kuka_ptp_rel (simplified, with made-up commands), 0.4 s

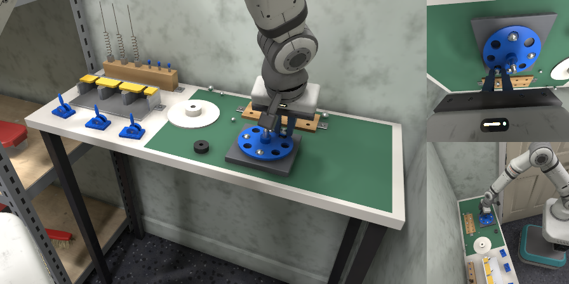R joints -9 39 109 35 14 -54, 642 120 806, 34 19 -92, -49 87 0, 14. Torso joints 443. Camera 189 -224 1192, 49 63 -60, 78 -63 -2

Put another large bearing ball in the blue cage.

PTP_REL {A1 0.08, A2 0.28, A3 -0.01, A4 0.71, A5 -0.16, A6 -0.82}
GRIP(29.2)
